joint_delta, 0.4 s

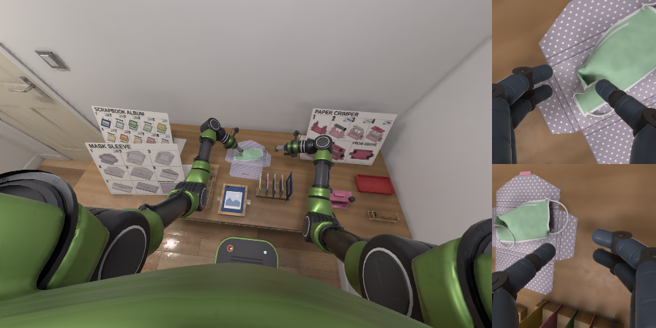R joints 7 14 87 64 -90 75, 625 -135 119, 38 37 -85, 14 -93 -34, 38, tips 0 -28 145, 12 26 146, -12 27 147. L joints 1 24 69 45 -97 51, 660 121 68, 37 -22 -90, -55 -84 -2, 44, tips 0 31 145, 12 -30 147, -12 -30 147. Torso joints 672. Base. Head 6 60. Camera 101 7 861, 49 5 -87, 10 -99 0

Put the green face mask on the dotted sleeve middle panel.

R500500500500500500501t500500500i500501500m500500500 L524478533582556629501t500500500i500500500m500500500 B500500500
